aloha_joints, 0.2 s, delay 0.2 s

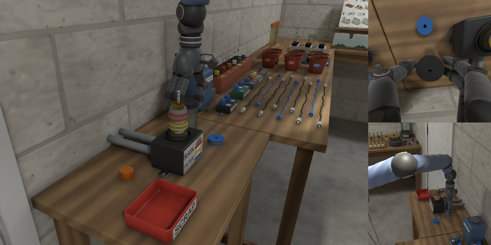R joints 122 22 -122 101 -66 25 72, 778 -74 94, 1 0 -100, -8 100 0, 61, tips 0 -43 176, 15 40 178, -15 41 178. Torso joints 515. Camera 272 492 398, 61 -67 -42, -73 -68 2
[2.127, 0.380, -2.122, 1.758, -1.155, 0.434, 1.250, 0.40, 0.000, -0.043, 0.176, 0.015, 0.040, 0.178, -0.015, 0.041, 0.178, 0.515]

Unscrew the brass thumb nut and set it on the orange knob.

[2.133, 0.381, -2.119, 1.758, -1.159, 0.440, 1.248, 0.43, 0.000, -0.045, 0.176, 0.015, 0.043, 0.178, -0.015, 0.044, 0.178, 0.515]
